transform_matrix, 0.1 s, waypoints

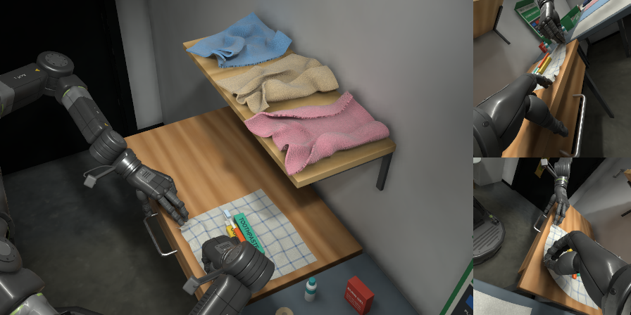R 453 -253 827, 0 13 -99, 3 99 13, 0, tips 17 40 125, 24 52 125, 8 49 126, -10 43 56, -22 42 51. L 426 -3 773, 19 -29 -94, -51 79 -35, 96, tips 16 13 123, 24 -106 124, 6 -106 126, -10 -40 66, -22 -39 60. Base. Camera 207 -861 1771, 32 66 -68, 89 -45 -1
right matrix: -0.999 0.032 0.001 0.453 0.032 0.991 0.126 -0.253 0.003 0.126 -0.992 0.827; gripper: 0.000; thumb: 0.017 0.040 0.125; index: 0.024 0.052 0.125; middle: 0.008 0.049 0.126; ring: -0.010 0.043 0.056; little: -0.022 0.042 0.051
left matrix: -0.838 -0.512 0.187 0.426 -0.546 0.786 -0.292 -0.003 0.003 -0.347 -0.938 0.773; gripper: 0.096; thumb: 0.016 0.013 0.123; index: 0.024 -0.106 0.124; middle: 0.006 -0.106 0.126; ring: -0.010 -0.040 0.066; little: -0.022 -0.039 0.060
base: 0.000 0.000 0.000

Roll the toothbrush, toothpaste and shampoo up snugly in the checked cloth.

right matrix: -0.999 0.033 0.000 0.447 0.032 0.997 0.063 -0.253 0.002 0.063 -0.998 0.810; thumb: 0.018 0.063 0.115; index: 0.022 0.044 0.122; middle: 0.005 0.036 0.119; ring: -0.011 0.043 0.056; little: -0.021 0.041 0.052
left matrix: -0.837 -0.517 0.180 0.426 -0.547 0.788 -0.283 -0.003 0.005 -0.335 -0.942 0.770; middle: 0.006 -0.101 0.126; ring: -0.010 -0.041 0.066; little: -0.021 -0.039 0.060
